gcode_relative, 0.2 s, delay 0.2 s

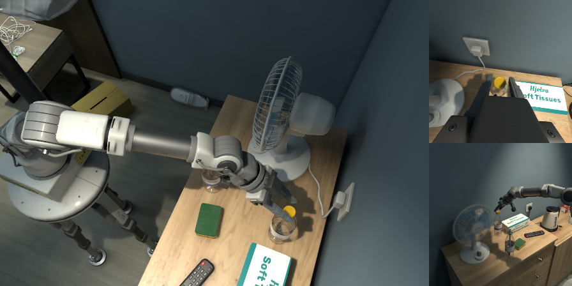R 759 61 235, 64 3 -76, 5 -100 0, 37. Camera 721 -240 1032, -22 44 -87, 93 37 -4

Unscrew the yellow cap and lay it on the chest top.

G91 G1 X0.1 Y1.2 Z-4.6 A0.3 B0.4 C-7.5 S50.0
